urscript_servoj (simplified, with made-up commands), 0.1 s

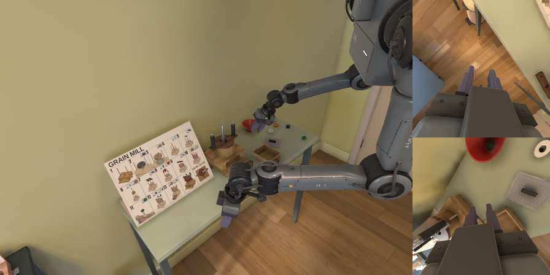R joints -19 15 2 94 -15 -50 91, 390 -338 115, 42 -5 -91, -86 -33 -38, 24. L joints -8 -1 4 97 3 -74 -3, 434 270 167, 26 2 -97, 6 -100 0, 34. Torso joints 704. Base. Camera 300 790 908, 25 -77 -59, -96 -25 -9
right: servoj([-0.3264, 0.2626, 0.0315, 1.6457, -0.2561, -0.8677, 1.5845])
right: rq_move(189)
left: servoj([-0.1464, -0.0244, 0.0615, 1.6984, 0.0506, -1.2885, -0.0538])
left: rq_move(162)
set_torso([0.704])
set_base([0.000, 0.000, 0.0000])

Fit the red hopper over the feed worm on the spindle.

right: servoj([-0.3444, 0.2415, 0.1748, 1.5760, -0.3327, -0.7296, 1.6631])
left: servoj([-0.1469, -0.0236, 0.0603, 1.6991, 0.0516, -1.2886, -0.0533])
